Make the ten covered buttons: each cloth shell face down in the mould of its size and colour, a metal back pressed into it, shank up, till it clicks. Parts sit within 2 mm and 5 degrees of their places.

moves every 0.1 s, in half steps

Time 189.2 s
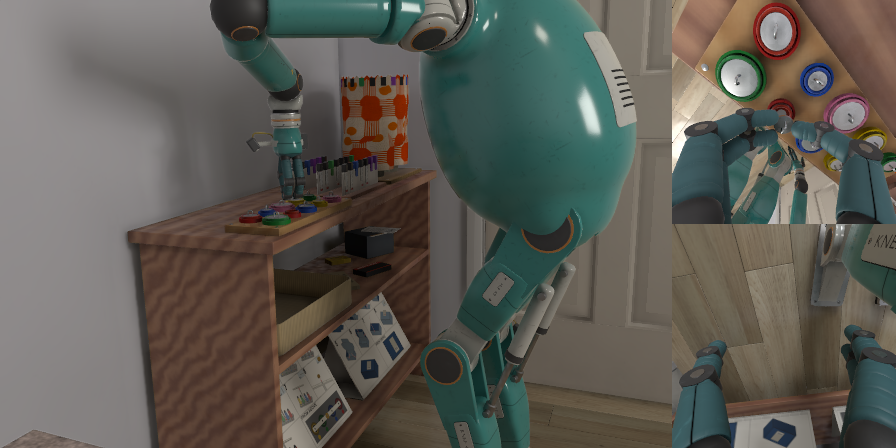C512 R597687656500600500447500415126t500425646i512574647m488574647e618558648 L476560585500600499470500596013t500516629i512486631m488487631e466474517

hold
hold
hold
L500516500
L499530498
L499528498
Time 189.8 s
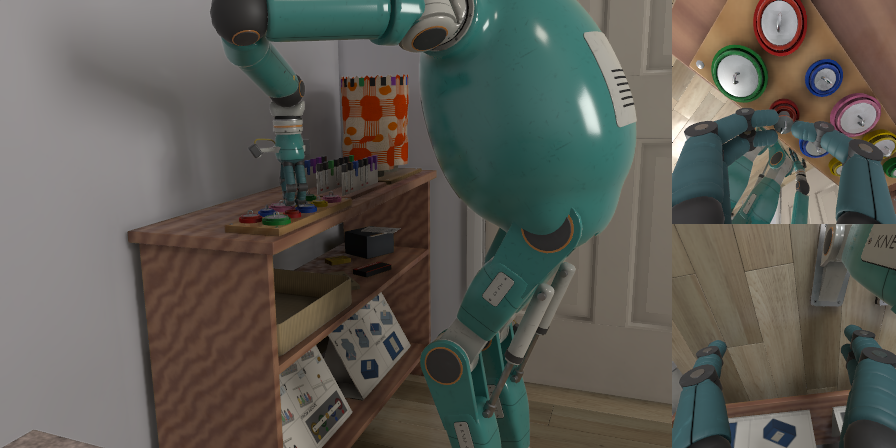C512 R597687656500600500447500415126t500425646i512574647m488574647e618558648 L477564584500600499470501596013t500516629i512486631m488487631e465476517

L500518500
hold
L500502500
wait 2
Lt500498499i500502499m500502499
L500496500t500499500i500501500m500501500
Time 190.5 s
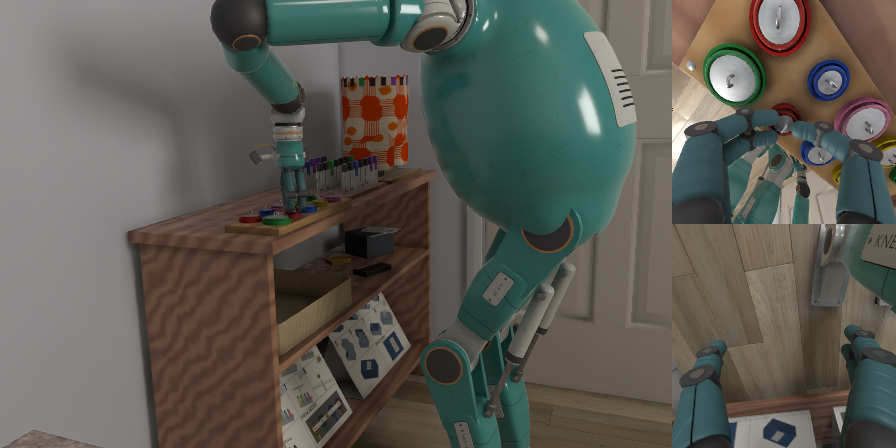C512 R597687656500600500447500415126t500425646i512574647m488574647e618558648 L477566584500600499470501596013t500516630i512487631m488487631e465477518

L500492500t500502500i500498500m500498500
L499486498t500503500i500497500m500497500
L503484489t500505500i500495500m500495500
L506486481i500495500m500495500
L507494478t500502500
